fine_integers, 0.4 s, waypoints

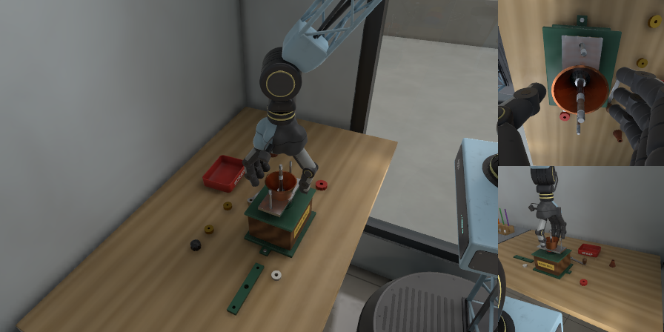R 573 125 176, 1 -2 -100, 99 -12 2, 95, tips 0 -62 176, 30 56 178, 0 57 178, -30 56 179. Camera 366 763 767, 32 -70 -63, -93 -37 -6
57343,12523,17609,23358,20628,-57,9545,0,-6155,17581,3034,5560,17836,0,5720,17825,-3034,5571,17852

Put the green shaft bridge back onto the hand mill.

57325,12725,25683,23508,20755,-3,9142,0,-5828,17581,3034,5612,17835,0,5676,17827,-3034,5626,17850
